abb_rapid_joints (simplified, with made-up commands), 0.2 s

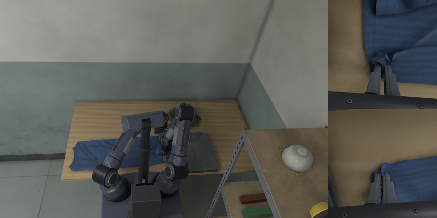R joints -14 37 -14 133 -45 17 46, 321 -189 18, 0 -1 -100, 0 100 -1, 2. L joints -37 83 0 46 -18 64 48, 520 -184 17, 0 0 -100, -1 100 0, 5. Torso joints 518. Base. Camera -777 85 1603, 70 -14 -70, -13 -99 8
T_ROB_R: MoveAbsJ [-13.8,36.7,-14.4,132.7,-44.7,17.2,45.5], v10, fine, tool0;
T_ROB_R: g_MoveTo 2.1;
T_ROB_L: MoveAbsJ [-37.4,83.3,0.2,45.9,-17.8,64.2,47.6], v10, fine, tool0;
T_ROB_L: g_MoveTo 5.5;
Set_torso [517.8];
Set_base [0.0,0.0,0.0];

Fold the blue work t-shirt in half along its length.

T_ROB_R: MoveAbsJ [-13.7,33.5,-12.9,133.6,-43.4,19.3,44.6], v80, fine, tool0;
T_ROB_R: g_MoveTo 0.0;
T_ROB_L: MoveAbsJ [-37.6,81.4,0.3,47.4,-17.8,64.7,47.1], v60, fine, tool0;
T_ROB_L: g_MoveTo 6.8;
